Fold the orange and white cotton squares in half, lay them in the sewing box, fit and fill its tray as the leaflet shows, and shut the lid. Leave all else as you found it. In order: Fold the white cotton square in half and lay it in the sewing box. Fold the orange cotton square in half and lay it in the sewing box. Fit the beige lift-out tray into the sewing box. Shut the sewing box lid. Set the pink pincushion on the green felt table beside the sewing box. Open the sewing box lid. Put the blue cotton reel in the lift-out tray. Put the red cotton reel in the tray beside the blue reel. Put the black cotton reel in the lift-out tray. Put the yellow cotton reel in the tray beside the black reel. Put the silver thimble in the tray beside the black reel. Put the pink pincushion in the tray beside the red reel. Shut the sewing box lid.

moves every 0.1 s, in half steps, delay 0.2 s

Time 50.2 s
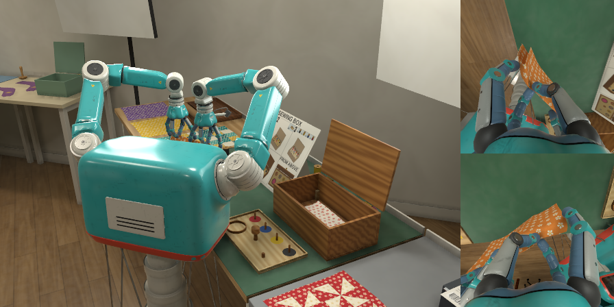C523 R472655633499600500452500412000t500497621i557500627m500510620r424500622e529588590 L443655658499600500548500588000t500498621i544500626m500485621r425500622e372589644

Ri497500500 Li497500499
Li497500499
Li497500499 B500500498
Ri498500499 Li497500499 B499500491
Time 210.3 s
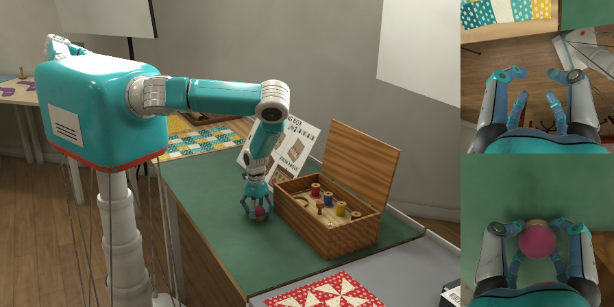C523 R515700579500600500593500464054t500467624i533500623m500535623r465500623e526586539 L380656710500600500589500454045t500529623i529500623m500471623r470500623e314573713

Rt500517494i479500492m500476491r523500492
Rt500518493i477500491m500475490r524500491
Rt500517494m500476491
hold
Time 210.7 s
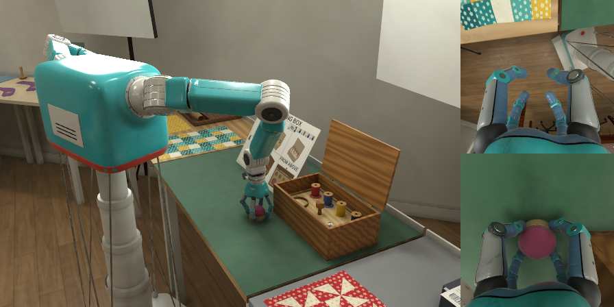C523 R515700579500600500593500464052t500468623i532500623m500533623r467500623e526586539 L380656710500600500589500454045t500529623i529500623m500471623r470500623e314573713

hold
R501474498500510500500
R503450499500522500500
R510426499500538500500e495450468
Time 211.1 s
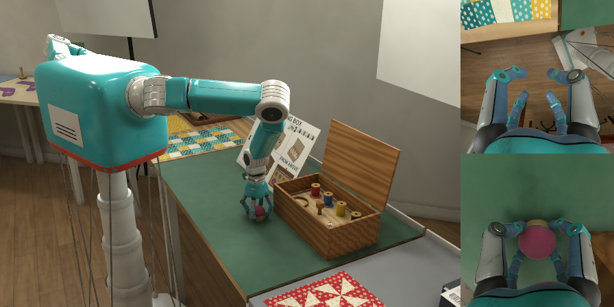C523 R515700579500600500593500463051t500469623i532500623m500533623r467500623e526587539 L380656710500600500589500454045t500529623i529500623m500471623r470500623e314573713

R517412496502554501500e491442463
R524406496502564501500
R532408495500566500500
R545414496500566500500
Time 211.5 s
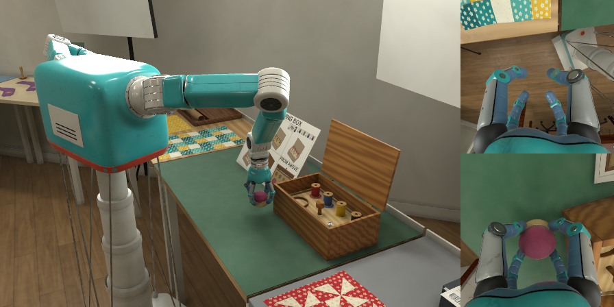C523 R519683578500600501576501435051t500469623i532500623m500533623r467500623e524576532 L380656710500600500589500454045t500529623i529500623m500471623r470500623e314573713

R557422496500566500500
R565442499500560500500
R568464501500554500500
R568488501500550500500
